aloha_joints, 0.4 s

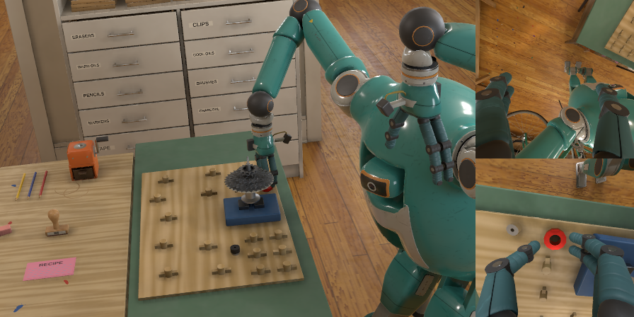R joints 69 126 -84 140 89 -50 -49, 245 -426 46, 0 2 -100, 15 99 2, 45, tips 0 -32 145, 12 30 147, -12 30 146. L joints 29 137 28 96 -36 112 -56, 302 320 470, 0 0 -100, 0 -100 0, 126, tips 0 75 145, 12 -74 147, -12 -74 147. Torso joints 435. Base. Camera 1024 1226 1092, -34 -81 -47, -90 42 -7
[0.499, 2.393, 0.484, 1.668, -0.620, 1.955, -0.980, 1.00, 0.000, 0.075, 0.145, 0.012, -0.074, 0.147, -0.012, -0.074, 0.147, 1.203, 2.195, -1.471, 2.437, 1.556, -0.868, -0.855, 0.36, 0.000, -0.032, 0.145, 0.012, 0.030, 0.147, -0.012, 0.030, 0.146, 0.435, 0.000, 0.000, 0.000]

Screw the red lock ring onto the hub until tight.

[0.499, 2.393, 0.484, 1.668, -0.620, 1.955, -0.980, 1.00, 0.000, 0.075, 0.145, 0.012, -0.074, 0.147, -0.012, -0.074, 0.147, 1.186, 2.171, -1.483, 2.431, 1.520, -0.849, -0.830, 0.36, 0.000, -0.032, 0.145, 0.012, 0.031, 0.147, -0.012, 0.030, 0.146, 0.435, 0.000, 0.000, 0.000]
